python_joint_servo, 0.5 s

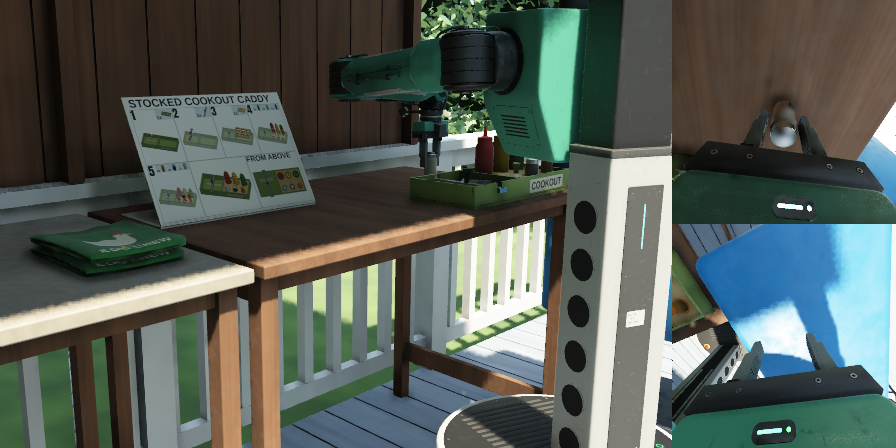R joints 113 97 -94 126 -81 107 -160, 365 -492 1029, 0 -1 -100, 18 -98 1, 63. L joints 84 16 -92 82 -96 85 -92, 629 12 854, 0 1 -100, 38 -93 -1, 44. Torso joints 581. Base. Camera -1265 1086 1142, 90 -37 -21, -38 -92 0
right.servo_j([1.964, 1.686, -1.632, 2.190, -1.421, 1.866, -2.792])
right.gripper.move(0.063)
left.servo_j([1.460, 0.279, -1.609, 1.424, -1.667, 1.491, -1.604])
left.gripper.move(0.044)
torso.move(0.581)
base.move(0.000, 0.000, 0.000)

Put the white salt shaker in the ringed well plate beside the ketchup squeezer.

left.servo_j([1.461, 0.278, -1.610, 1.423, -1.668, 1.491, -1.604])
left.gripper.move(0.031)
